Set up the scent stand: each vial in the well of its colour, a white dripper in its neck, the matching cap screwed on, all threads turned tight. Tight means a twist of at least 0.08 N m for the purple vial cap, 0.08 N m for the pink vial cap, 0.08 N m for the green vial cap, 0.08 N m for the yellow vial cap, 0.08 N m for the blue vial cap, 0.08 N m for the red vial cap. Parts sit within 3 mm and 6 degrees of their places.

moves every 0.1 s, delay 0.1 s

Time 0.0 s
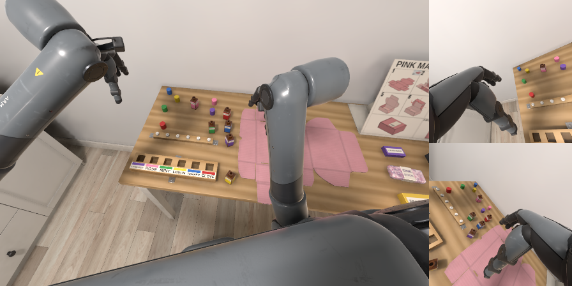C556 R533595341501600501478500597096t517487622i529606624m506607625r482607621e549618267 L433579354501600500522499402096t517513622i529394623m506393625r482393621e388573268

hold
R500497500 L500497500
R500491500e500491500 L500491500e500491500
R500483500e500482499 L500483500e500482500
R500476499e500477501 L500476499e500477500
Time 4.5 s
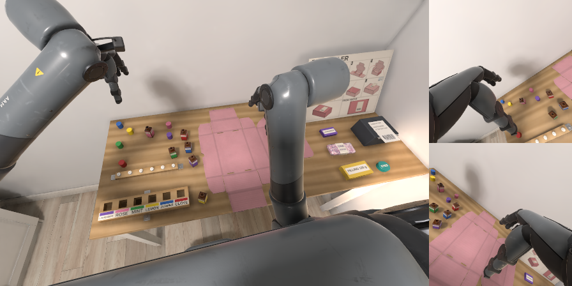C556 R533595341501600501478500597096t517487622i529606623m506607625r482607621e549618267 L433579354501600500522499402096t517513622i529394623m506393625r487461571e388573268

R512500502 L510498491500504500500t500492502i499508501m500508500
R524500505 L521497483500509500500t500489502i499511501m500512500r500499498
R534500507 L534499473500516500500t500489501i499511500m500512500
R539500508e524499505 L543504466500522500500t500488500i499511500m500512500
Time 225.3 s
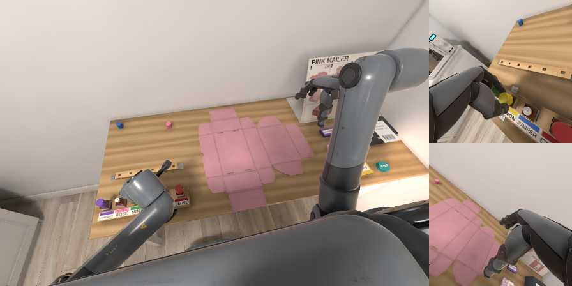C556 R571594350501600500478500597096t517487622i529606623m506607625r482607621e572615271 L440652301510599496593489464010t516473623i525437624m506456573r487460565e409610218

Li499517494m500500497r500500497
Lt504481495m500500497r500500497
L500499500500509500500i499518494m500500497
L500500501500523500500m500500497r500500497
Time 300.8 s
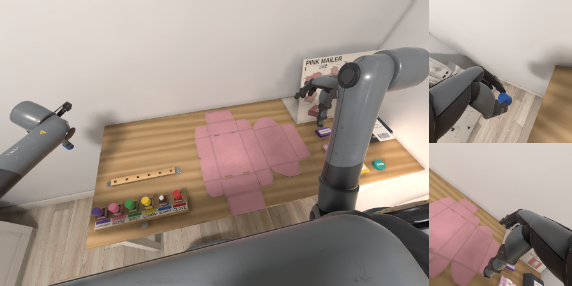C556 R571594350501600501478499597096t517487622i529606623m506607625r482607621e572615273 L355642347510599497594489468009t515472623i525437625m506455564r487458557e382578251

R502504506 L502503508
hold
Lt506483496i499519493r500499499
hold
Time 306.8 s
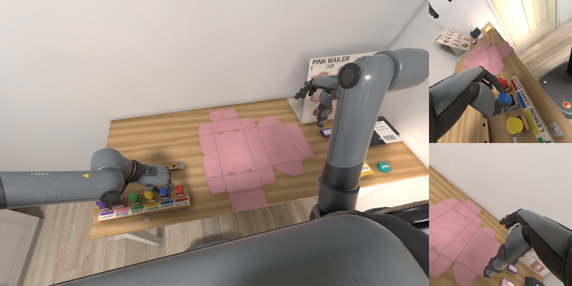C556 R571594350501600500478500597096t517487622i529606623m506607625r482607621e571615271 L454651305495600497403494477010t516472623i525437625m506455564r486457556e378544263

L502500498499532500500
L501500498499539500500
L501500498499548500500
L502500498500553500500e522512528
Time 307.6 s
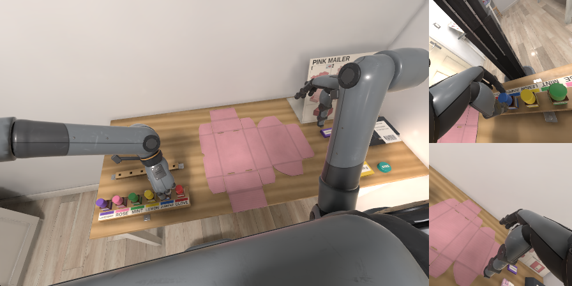C556 R571594349501600500478500597096t517487622i529606623m506607625r482607621e571615271 L455651304496600504454494589010t516472623i525437625m506455564r486457556e394548284

L498500497500558501500
L498500498501558501500e526496518
L498500499501558501500
L498500499501557500500e520491512
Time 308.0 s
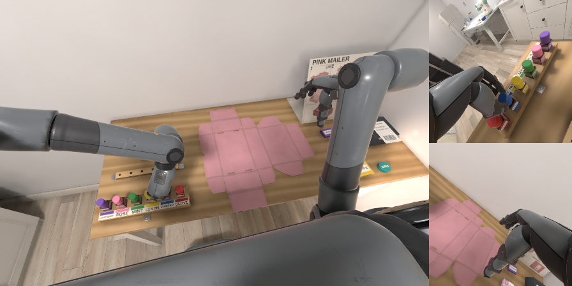C556 R571595350501600500478500597096t517487622i529606623m506607625r482607621e571615270 L454652303501600506537494593010t516472623i525437625m506455564r486457556e405548293

L498500499500557500500
L498500500500551501500
L498500500501542501500t505483495i499517493
L499500500501527500500t502492498i499508497
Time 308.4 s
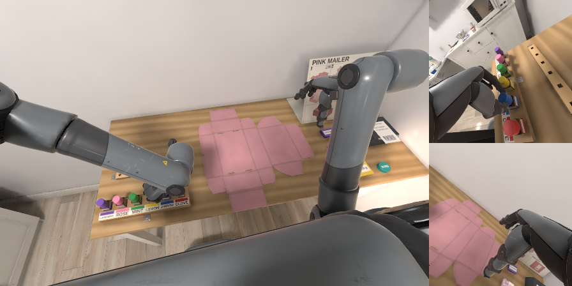C556 R571595350501600500478500597096t517487622i529606623m506607625r482607621e571615270 L454652303505600504590494544010t516472623i525437625m506455564r486457556e411544297

Lt499500500i500499500
L500497500500491500500t499501500
L501493500500475500500t500502500i500499500
L502492500500460499500t500502500i500499500e491503496
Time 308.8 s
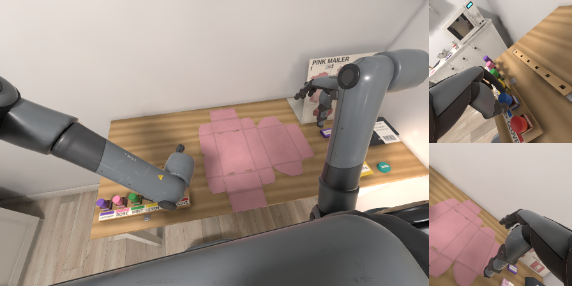C556 R571595350501600500478500597096t517487622i529606623m506607625r482607621e571615270 L453652303506600503598494518012t516474624i525435625m506455564r486457556e412542297

L502493500500450499500t500504500i500497500e488504494
L502496501500445499500t500503500i500495500m500501505r500502504e484507491
L502499502500443499500t501502500m500500506r500501505e482509489
L502500502500443499500m500500506r500500506
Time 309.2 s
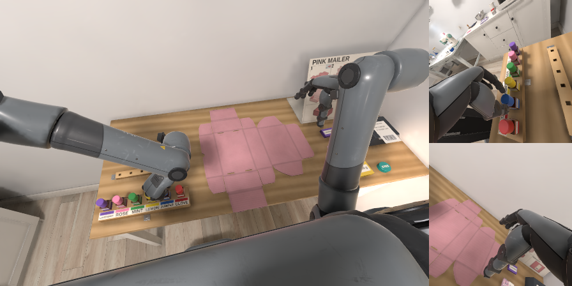C556 R571595350501600500478500597096t517487622i529606623m506607625r482607621e571615271 L454648303503600507564493576017t516477624i525432625m506455565r486457557e407544294

L501500502500444499500m500500506r500501506e476505483
L500500502500443499500m500501505r500501505
L500500502500443499500e473499477
L499500502500444499500m500500502r500501502
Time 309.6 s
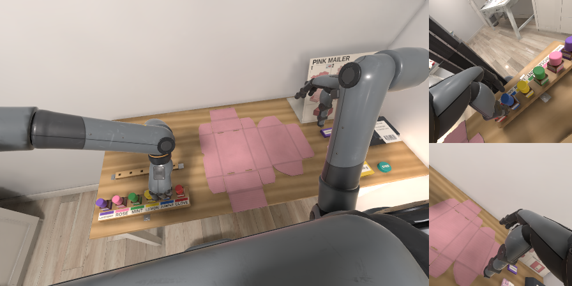C556 R571594349501600500478500597096t517487622i529606623m506607625r482607621e571615271 L455648304497600507484492598018t517477624i526430625m506456573r487459564e397546287

L499500502501443499500e473492472
L498500502501443499500
L498500501501444500500r500500501
L498500501501451500500e484487476
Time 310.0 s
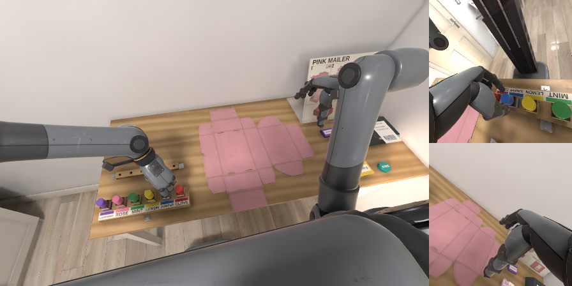C556 R571594350501600500478500597096t517487622i529606623m506607625r482607621e571615271 L454648305492600503416492554018t517477624i526430625m506456575r487460566e386543276

L499500500501462499500
L499500500501469499500
L500500500501470500500
L500500499500470499500
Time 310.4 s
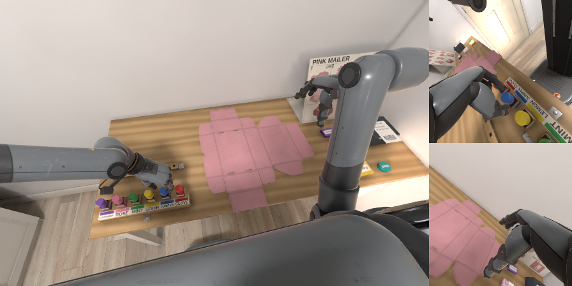C556 R571594350501600500478500597096t517487622i529606623m506607625r482607621e571615271 L453648306491600498401491495018t517477624i526430625m506456575r487460567e381539267

L500500497500469499500
L498500498501468500500
L498500499501464500500
L498501499500457500500
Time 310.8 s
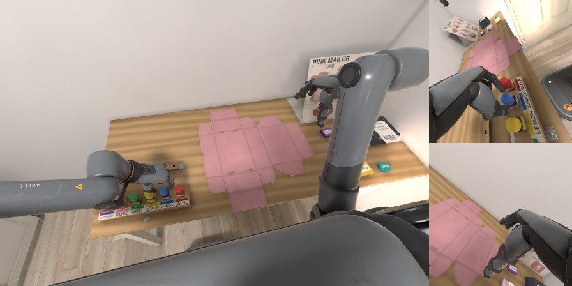C556 R571594350501600500478500597096t517487622i529606623m506607625r482607621e571615271 L453648305493600494413491451018t517478624i526430625m506456575r487460567e375548254

L498501499500450501500
L498500499501446501500
L499501499501443501500
L499504499501442501500
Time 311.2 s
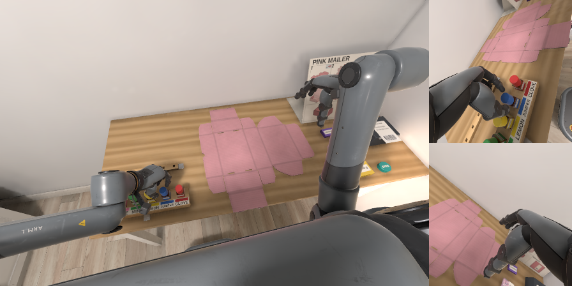C556 R571594350501600500478500597096t517487622i529606623m506607625r482607621e571615271 L453648304498599490465490407018t517477624i526430625m506456575r487460567e374564241

L500506498500443501500
L500507498500442501500
L500507498500445501500t500496500i500503500e537551507
L501504497499453501500t500495500i499504500e535540507
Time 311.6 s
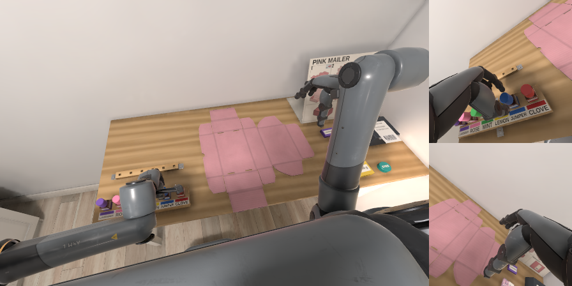C556 R571594350501600500478500597096t517487622i529606623m506607625r482607621e571615271 L453650304506599491547489412018t517478624i526430625m506456575r487460567e384587240

L501501497499465501500t500495500e529529505
L501501498499482501500t500496500i499504500
Lt500496500i499505500
Lt501499500i500502500
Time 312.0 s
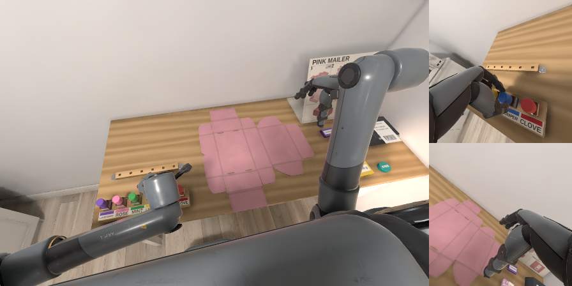C556 R571594350501600500478500597096t517487622i529606623m506607625r482607621e571615271 L453652303509599495584489447012t517473624i525433625m506456575r487460567e395599241

Lt501492498i499508498m500500499r500500498
Lt502484495i499515494m500500497r500500497
Lt502481494i499518493
L500500500500504500500m500500497r500500497
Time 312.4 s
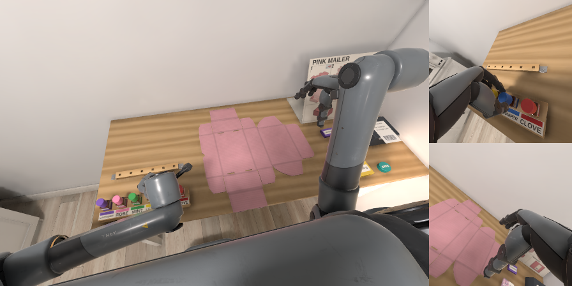C556 R571594350501600500478500597096t517487622i529606623m506607625r482607621e571615271 L453652303509599495584490447010t516471623i525435625m506456574r487460565e395599242

L499500500500517500500t503481494i498519493m500500497r500500497
L499500501500533500500m500500497
L499500502500546500500t504481494m500500497r500500497e466460497
L499500502500554500500
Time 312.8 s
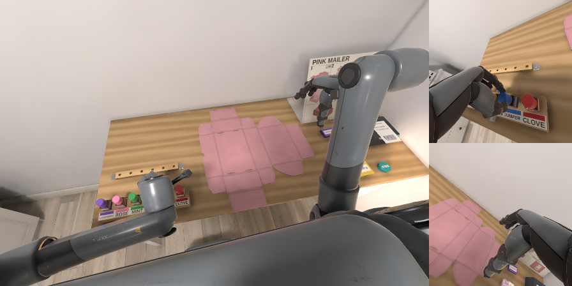C556 R571594350501600500478500597096t517487622i529606623m506607625r482607621e571615271 L453652303507599493569490428008t515470623i525436624m506456570r487460562e390594241

L500500501500557499500m500500497r500500497
L500500501500558499500e475449497
L501500502500558500500
L501500502500556500500t505481494m500500497r500499498
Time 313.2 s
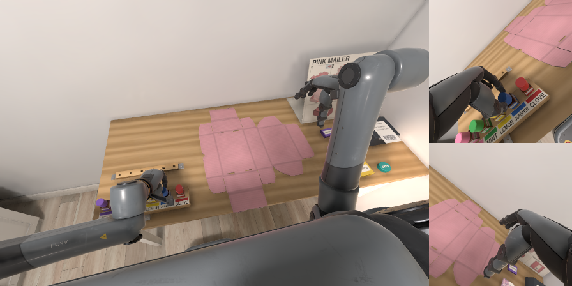C556 R571594350501600500478500597096t517487622i529606623m506607625r482607621e571615271 L453652304500600490494490401008t515470623i525436624m506456566r487460559e377574240

L501499501500553499500
L501499501499549499500e499459532
L501500501499543499500m500499499r500498499
L501500502500538500500
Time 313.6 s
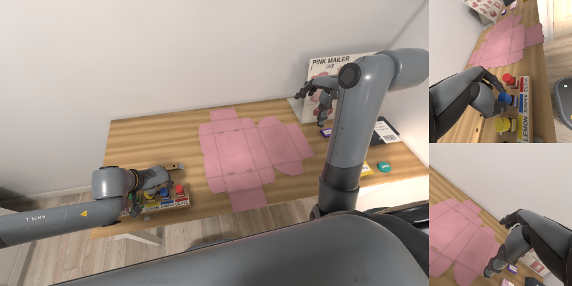C556 R571594350501600500478500597096t517487622i529606623m506607625r482607621e571615271 L454652305493600493426490434008t515470623i525436624m506456564r487459557e374557248

L502499501500534500500
L501499500500532500500
L499500501500530501500e521469538
L500500501500530501500e515489524
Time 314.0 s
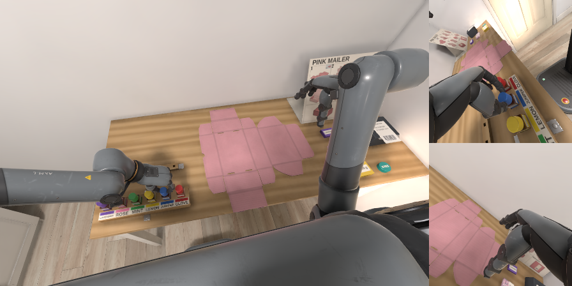C556 R571594350501600500478500597096t517487622i529606623m506607625r482607621e571615271 L454652305491600498402491480009t515470623i525436624m506455563r486457556e380541266

L501500499499532501500
L501500498499535500500
L502500498499543500500
L502499498499552501500e519512524
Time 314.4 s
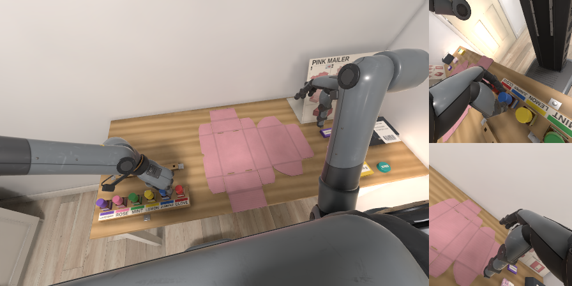C556 R571595350501600500478500597096t517487622i529606623m506607625r482607621e571615270 L454652305491600503404491526009t515470623i525436624m506455563r486457556e385541274

L502499498500556501500
L502500499500557501500t505481494e526507527
L501500498500558501500
L500500498500558501500e529499525
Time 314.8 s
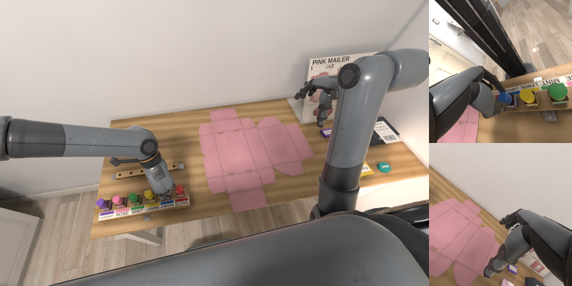C556 R571595350501600500478500597096t517487622i529606623m506607625r482607621e571615270 L455652304496600509452491587009t515471623i525436624m506455563r486457556e393546283

L499500498500558501500
L499500498501558501500
L499500498501558501500e523493515
L499499499501557501500
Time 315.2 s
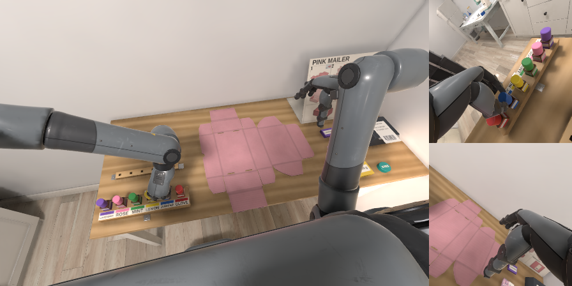C556 R571595350501600500478500597096t517487622i529606623m506607625r482607621e571615270 L455652303504600509534490593009t516471623i525436624m506455563r486457556e404546292

L498499499500549501500
L499500499500537500500t504486496i499515495
L500500500501521500500t501495499i499505499
L500499500501505500500t500501500i500499500
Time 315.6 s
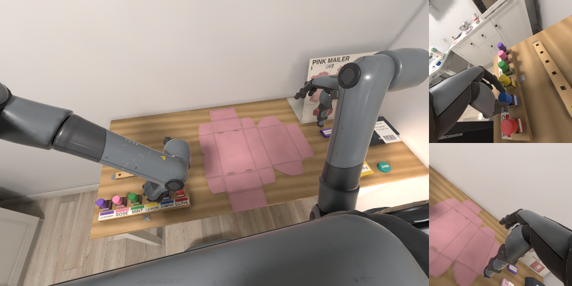C556 R571594350501600500478500597096t517487622i529606623m506607625r482607621e571615271 L454652303508600504585491552009t516471623i525436624m506455563r486457556e411542296

L500496500500488500500i500499500
L501493500500472500500t500502500i500498500e493500496
L502493500500459500500t500502500i500498500e489502494
Re500500499 L502494501500451500500t500503500i500497500e484503491
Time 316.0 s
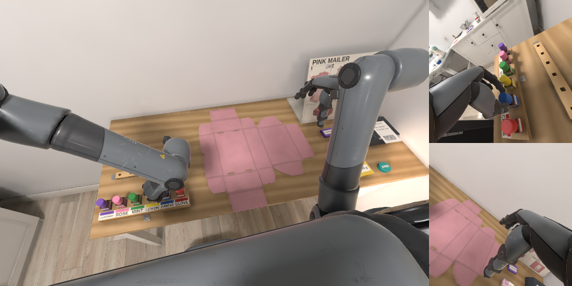C556 R571594350501600500478500597096t517487622i529606623m506607625r482607621e571615271 L454651303508600506580490559013t516473623i525433625m506455563r486457556e410542296

L501496502500447499500t500504500i500498500m500501503r500501502e481504488
L501499501499446499500m500500506r500501505e478504486
L501500502499446499500m500500506r500501505
L500500502500446499500t501501500m500500506r500501505e475502480
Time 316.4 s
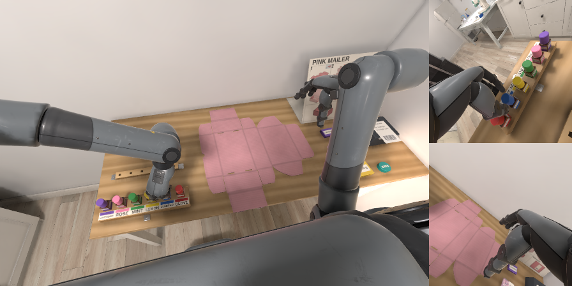C556 R571595350501600500478500597096t517487622i529606623m506607625r482607621e571615271 L455649304502600510517490598017t516476623i526431625m506456566r487458558e402543291

L500500502500447500500i500499500m500500505r500501505
L499500502500447499500m500501505r500501505e475497477
L499500502500447499500r500501504
L498500502500447499500e479489475
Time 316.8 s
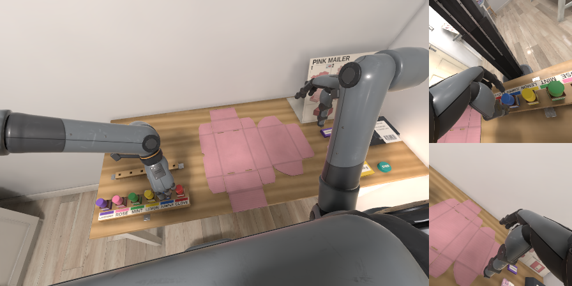C556 R571594350501600500478500597096t517487622i529606623m506607625r482607621e571615271 L455649305494600508441490580018t517477623i526430625m506456573r487459565e392543282

L498500501500450499500
L498500501501452500500
L498500500501458500500
L500500499500465499500e487502479
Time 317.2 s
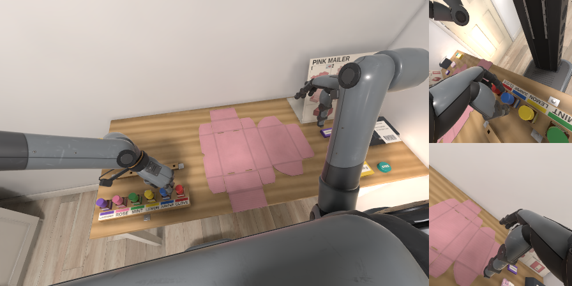C556 R571594350501600500478500597096t517487622i529606623m506607625r482607621e571615271 L454649305490599501402490517018t517477623i526430625m506456574r487460567e384538272

L501500499500469499500e480523467
L499500499500467499500
L498500498501463500500
L498500498501460500500
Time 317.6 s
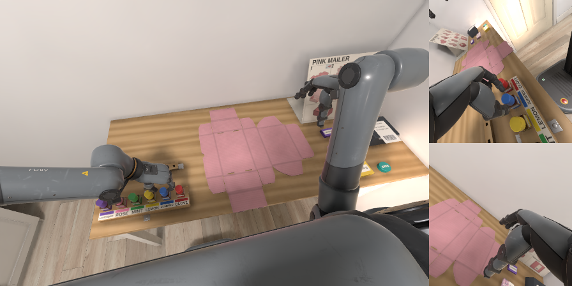C556 R571594350500600500478500597096t517487622i529606623m506607625r482607621e571615271 L454649305491600496406490467018t517477623i526430625m506456574r487460567e377544260

L497500499501456500500
L498501500501450501500
L498501500501447501500e504539478
L499500499501446500500
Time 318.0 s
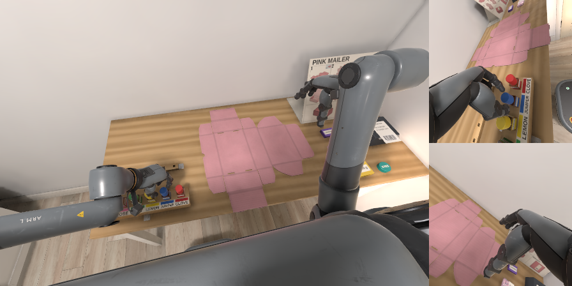C556 R571594350501600500478500597096t517487622i529606623m506607625r482607621e571615271 L453649305495599490446489417018t517477623i526430625m506456574r487460567e374561243

L499502499501446500500
L500505498501446501500e521548502
L500507498500446501500e527549507
L501507498500446501500t500499500i500501500e534551507
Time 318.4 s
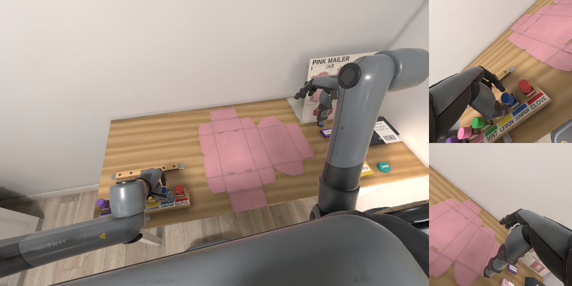C556 R571594350501600500478500597096t517487622i529606623m506607625r482607621e571615271 L453651304504599490522489403018t517477623i526430625m506456574r487460567e380579240

L501505497500452501500t500495500i500505500e534545505
L502502497499461502500e531535504
L501500498499476501500i500505500
L501500499500490501500t500496500i500505500
